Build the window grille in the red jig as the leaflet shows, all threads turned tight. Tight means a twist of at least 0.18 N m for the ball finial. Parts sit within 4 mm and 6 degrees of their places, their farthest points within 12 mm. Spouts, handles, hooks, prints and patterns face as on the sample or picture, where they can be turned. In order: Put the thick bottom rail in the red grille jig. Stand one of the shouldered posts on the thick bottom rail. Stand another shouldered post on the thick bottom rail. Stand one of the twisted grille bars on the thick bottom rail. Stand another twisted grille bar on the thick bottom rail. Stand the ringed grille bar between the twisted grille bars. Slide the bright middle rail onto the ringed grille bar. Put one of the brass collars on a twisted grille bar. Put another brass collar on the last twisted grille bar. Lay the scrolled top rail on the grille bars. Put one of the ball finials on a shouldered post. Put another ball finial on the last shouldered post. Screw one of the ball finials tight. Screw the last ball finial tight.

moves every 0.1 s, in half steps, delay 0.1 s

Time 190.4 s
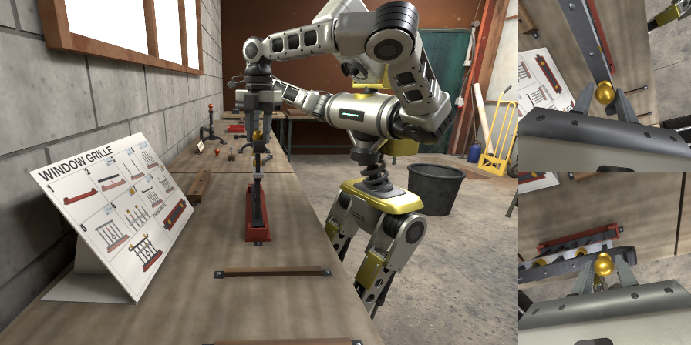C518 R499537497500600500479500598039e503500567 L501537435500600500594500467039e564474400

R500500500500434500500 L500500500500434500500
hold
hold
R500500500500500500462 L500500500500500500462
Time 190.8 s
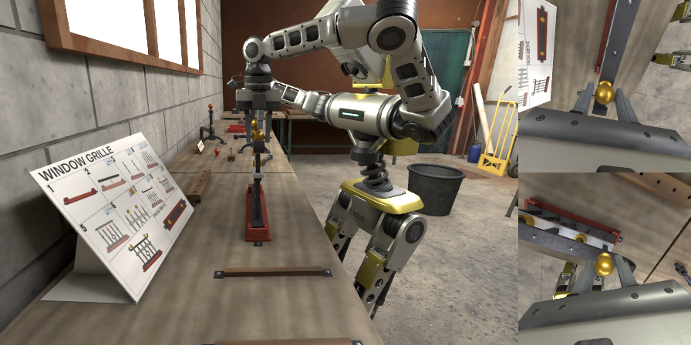C518 R499537497500600500443500582039e502501567 L501537435500600500600500506039e565473402

R500500500
hold
hold
R500500500502508501500 L500502500500508500500
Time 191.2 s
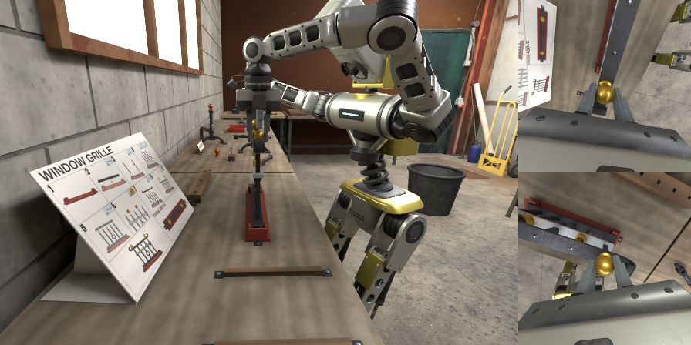C518 R499537497500600500443500582030e503501567 L501537435500600500600500506030e565473402

R500500500500544500500e504488499 L500502500500546500500
R500502500500584500500 L500502500500584500500
R500502500500604500500 L500502500500604500500
R500502500500608500500e508484502 L500502500500608500500
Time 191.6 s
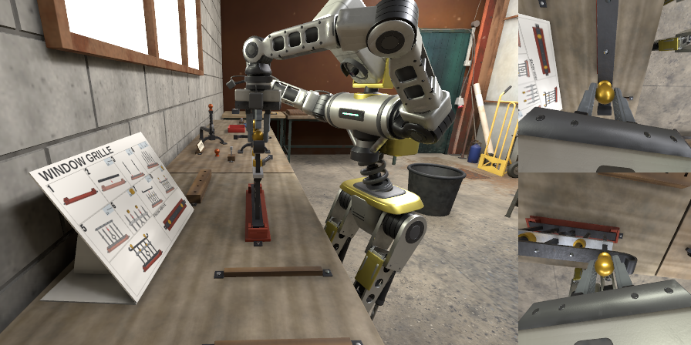C518 R499537497500600500471500596030e503500567 L501537435500600500597500475030e564475400

R500502500500608500500 L500502500500608500500
R500502500500608500500 L500502500500606500500e492520485
R500502500500608500500 L500502500500608500500
R500502500500608500500e510484503 L500502500500608500500
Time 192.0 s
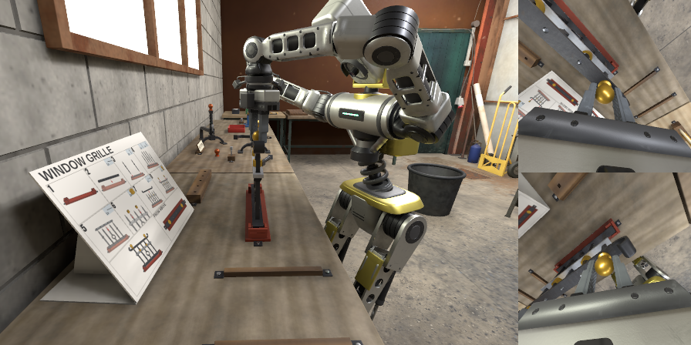C518 R499537497500600500556500583030e505496568 L501537435499600500542500409030e562481396

R500502500500608500500 L500502500500608500500
R500502500500608500500 L499502497501608498500
R500502500500608500500e510482503 L499502497501608498500e492518491
R500502500500608500500 L500502500500608500500
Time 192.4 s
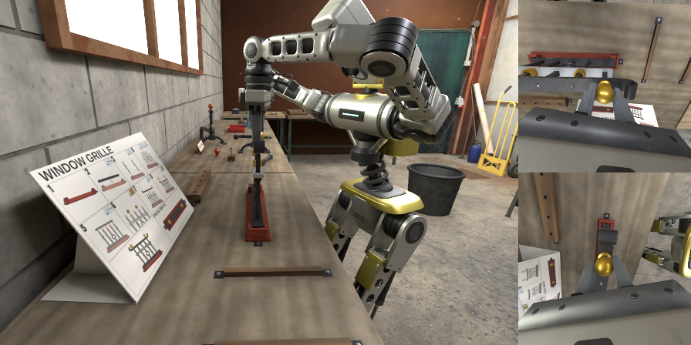C518 R499537497499600500598501518030e507492568 L501537435500600500464500407030e560486393

R499502502500608500500 L500502500500608500500
R500502500498606499500e510482501 L500502500500608500500
R500502500498608499500 L500502500500606500500
R500502500500608500500 L500502500500606500500
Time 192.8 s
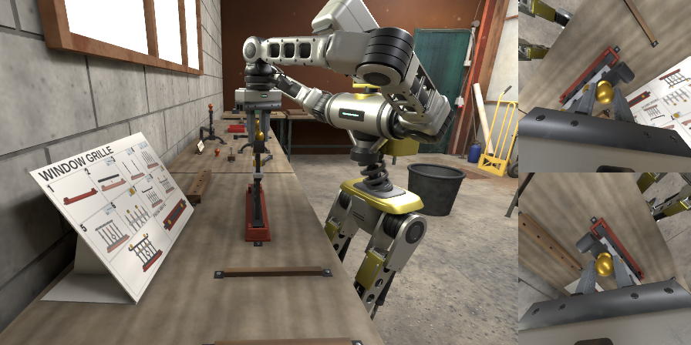C518 R499537497499600500582500443030e509488568 L501537435500600500408500460030e558490391

R500502500501608498500e511482499 L498502499500608500500
R500502500501608498500 L498502499500608500500
R502502501500608500500 L500502500500608500500e497512497
R500502500500608500500 L500502500500608500500
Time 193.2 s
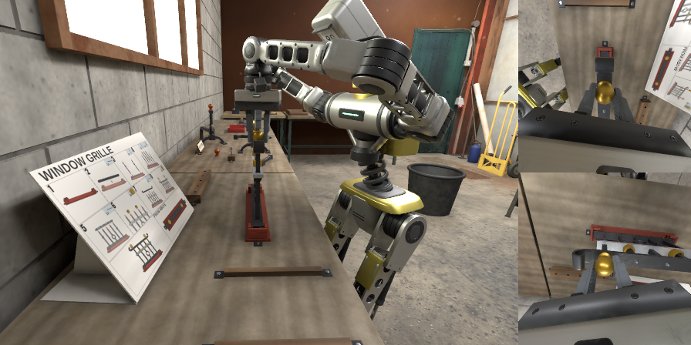C518 R499537497500600500527500404030e511486568 L501537435500600500404500527030e557493391

R501502498500608500500e516476497 L500502500500608500500
R501502498500608500500 L498502499500608500500
R501502498500608500500 L498502499500608500500
R501502498500610500500 L497502501500610500500
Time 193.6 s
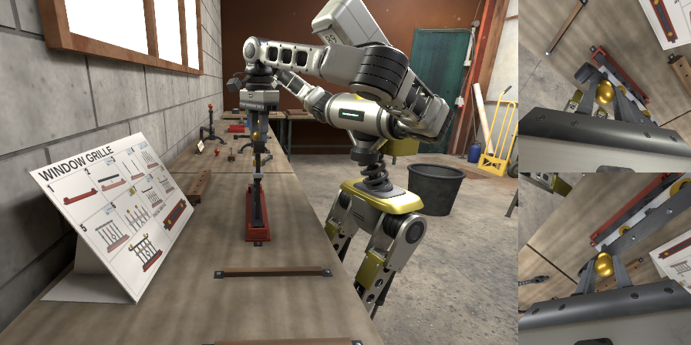C518 R499537497500600500451500413030e514481568 L501537435500600500451500587030e556496390

R500502500500612500500e519472493 L500502500500612500500e496510499
R500500500500606500500 L500502500500606500500
R500500500500578500500 L500500500500580500500
R500500500500550500500 L500500500500550500500
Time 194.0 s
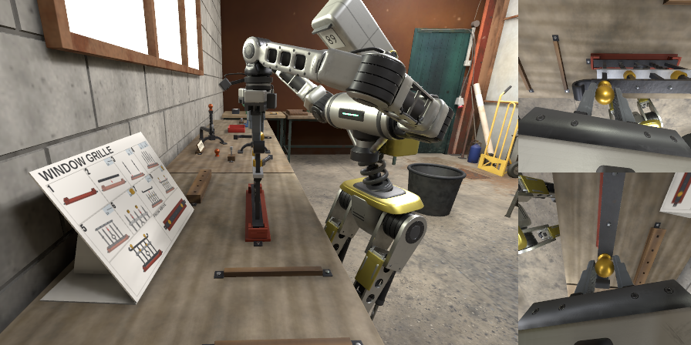C518 R499537497500600500404500472031e517476566 L501537435500600500527500596030e555499390

R500500500500528500500 L500500500500528500500
R500500500500514500500 L500500500500516500500
R500500500500506500500 L500500500
hold
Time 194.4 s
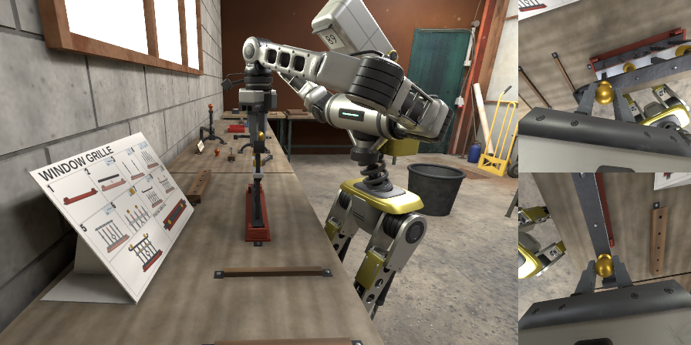C518 R499537497500600500400500497030e518475566 L501537435500600500550500587030e554500390

hold
R501500498500500500510 L500500500500502500510
R501500498500500500509 L500500500500502500508
hold
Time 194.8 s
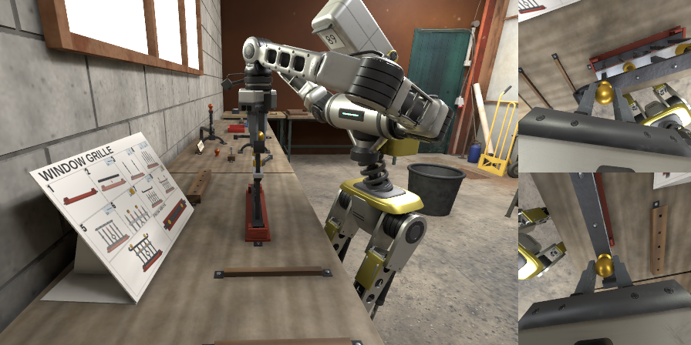C518 R499537497500600501400500498040e518475566 L501537435500600500550500587041e555500390

hold
R499492502 L500494500
R500482500 L500482500
R500462500 L500462500
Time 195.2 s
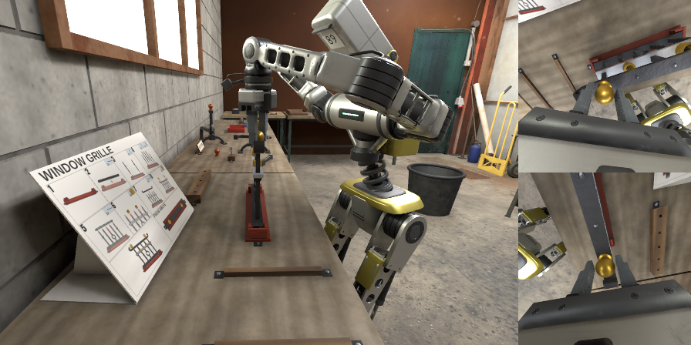C518 R499537497500600501400500498039e519474566 L501537435500600500550500586038e554500390

R502442501 L502442501
R506430506500500500504 L508430496500500500505
R513432513 L514432490e514460509
R527442526500500500511 L529442476500500500515e528462490
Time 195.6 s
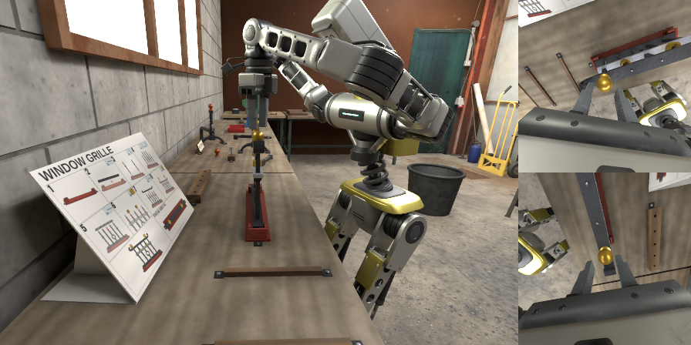C518 R500526497500600500400500498043e521472566 L501526434500600500550500586040e555495392

R544452539 L546452462e543470472
R556458549500500500512 L561458454500500500512e553476460
R558462554e525518552 L564462451e555484459
R550470548500500500504e518522543 L554470456498500499504
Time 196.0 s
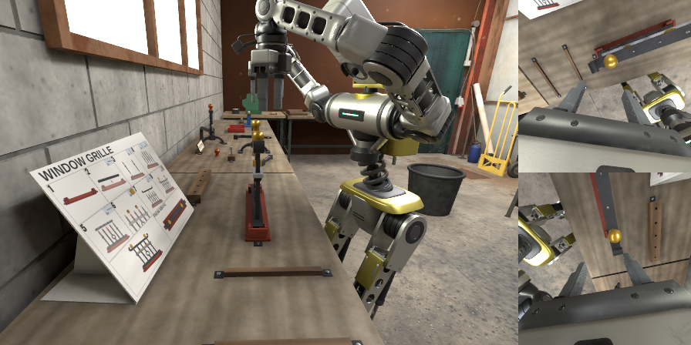C518 R509513507500600500400500498066e529473576 L512513426500600500550500586067e567487385

R534482532 L535480469
R520490517 L520490483e522490490
R506496506
hold
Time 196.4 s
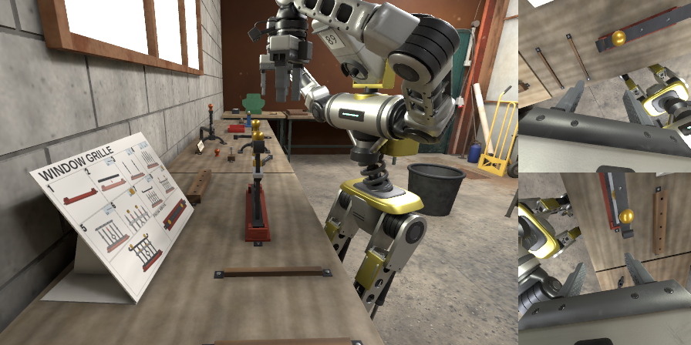C518 R516510513499600500400499498070e531475581 L519510420500600500550500586071e572486382

hold
hold
R500500500
hold
